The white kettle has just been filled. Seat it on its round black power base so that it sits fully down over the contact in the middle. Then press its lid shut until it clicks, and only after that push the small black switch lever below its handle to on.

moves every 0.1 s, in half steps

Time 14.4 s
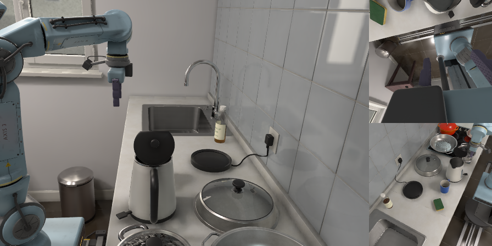C520 R453566473499600500512500401072e399529413

hold
B500503500
B500510500
B500521500
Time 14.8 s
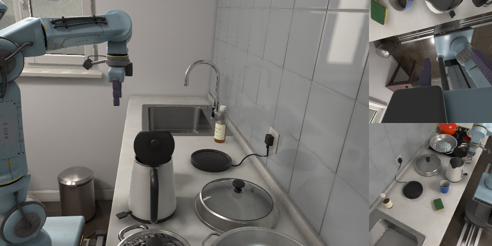C520 R453566476499600500512500401072e398529415

B500532500
B500541500
B500549500
B500555500
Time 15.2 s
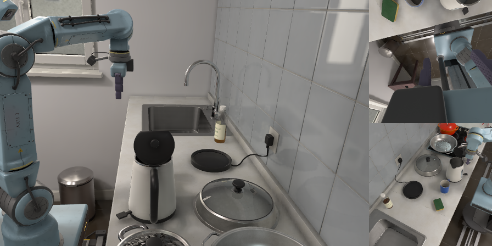C520 R450566495499600500512500401072e396529432

B500559500
B499563500
B499565501
B500565501
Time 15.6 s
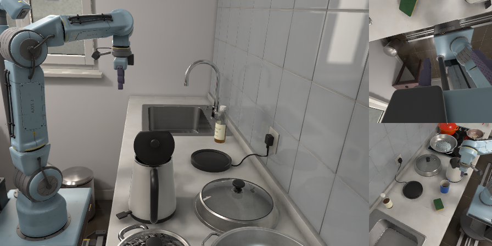C520 R446566522499600500513500401072e393529459

B500564500
B500560500
B500555500
B500547500
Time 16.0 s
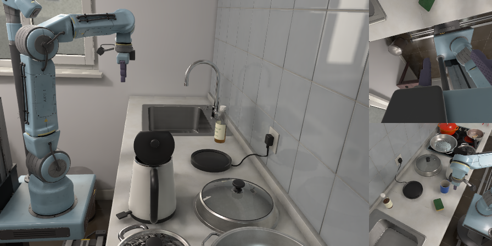C520 R443566548499600499513500401072e389529485

B500540500
B500530500
B500521500
B500510500
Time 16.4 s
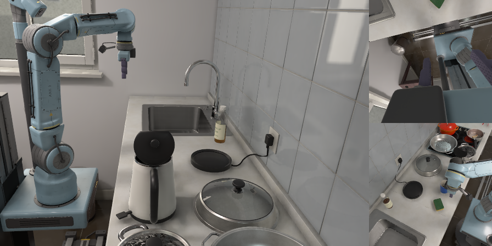C520 R442566560499600499513499401072e388529499

hold
hold
hold
hold
hold
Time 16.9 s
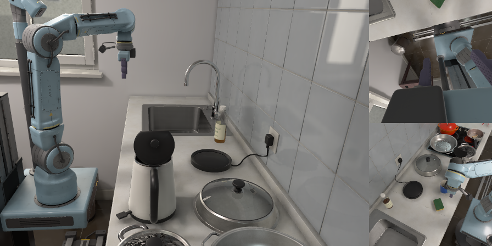C520 R442566559499600500513500401072e388529499

R501502482502502496500
R503504460503504492500
R503504432505508488500
R506506413507510483500
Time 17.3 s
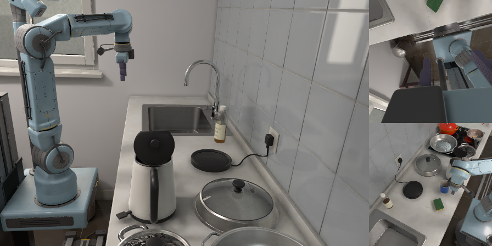C520 R442567551505600502509501400072e382529493

R505508399507512479500
R505508397507514479500
R506508393509514479500
R506508393509512479497e435526435
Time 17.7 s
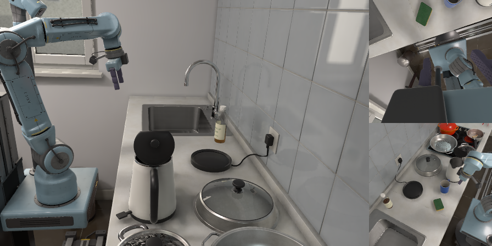C520 R444569529520598507500507400072e367533478

R504508395507512479500e437530438
R504508393507512479500
R506508393507512479500
R506508393507514479500
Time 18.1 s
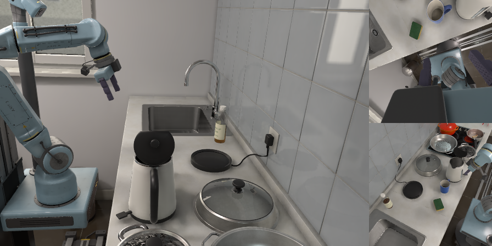C520 R445571505536593510493513401069e354540466

R506506395509514479500e445538460
R505506401507512479500
R504504440503508488500e466518496
R501500482e480496530
